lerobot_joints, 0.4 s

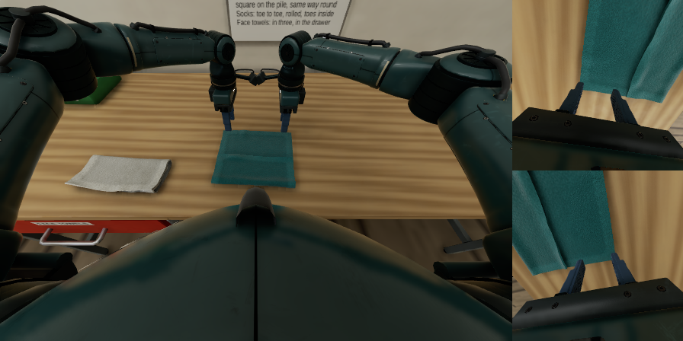R joints 90 17 -95 66 94 -88 -38, 556 -93 899, -5 0 -100, 100 -6 -5, 48. L joints 99 12 -114 61 111 -78 -51, 566 88 896, -6 0 -100, -100 8 6, 51. Torso joints 354. Base. Head 0 55. Camera 101 0 1271, 58 0 -82, 0 -100 0
{"right_j1.pos": 90.0, "right_j2.pos": 17.4, "right_j3.pos": -94.6, "right_j4.pos": 65.8, "right_j5.pos": 93.9, "right_j6.pos": -87.6, "right_j7.pos": -38.3, "right_grip.pos": 44, "left_j1.pos": 99.3, "left_j2.pos": 12.4, "left_j3.pos": -113.8, "left_j4.pos": 60.8, "left_j5.pos": 111.2, "left_j6.pos": -78.4, "left_j7.pos": -50.9, "left_grip.pos": 46, "t1.pos": 353.9, "forward.pos": 0.0, "left.pos": 0.0, "turn_left.pos": 0.0, "pan.pos": -0.1, "tilt.pos": 54.9}

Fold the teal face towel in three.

{"right_j1.pos": 86.3, "right_j2.pos": 14.1, "right_j3.pos": -95.7, "right_j4.pos": 57.1, "right_j5.pos": 92.3, "right_j6.pos": -84.4, "right_j7.pos": -43.5, "right_grip.pos": 44, "left_j1.pos": 93.5, "left_j2.pos": 8.7, "left_j3.pos": -113.6, "left_j4.pos": 51.4, "left_j5.pos": 109.5, "left_j6.pos": -77.0, "left_j7.pos": -55.3, "left_grip.pos": 46, "t1.pos": 353.1, "forward.pos": 0.0, "left.pos": 0.0, "turn_left.pos": 0.0, "pan.pos": 0.0, "tilt.pos": 54.9}
